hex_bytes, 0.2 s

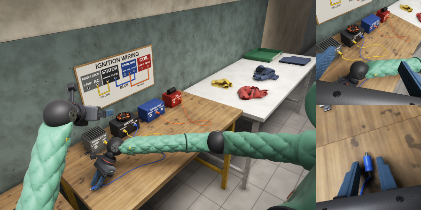R -348 813 729, -51 73 -45, -67 0 74, 29. L -257 394 708, 18 46 87, 98 3 -22, 110. Camera 830, -3 47 88, 100 6 0

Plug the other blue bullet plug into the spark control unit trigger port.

7FE7FC7F78077F5805FFF800800800800800800000
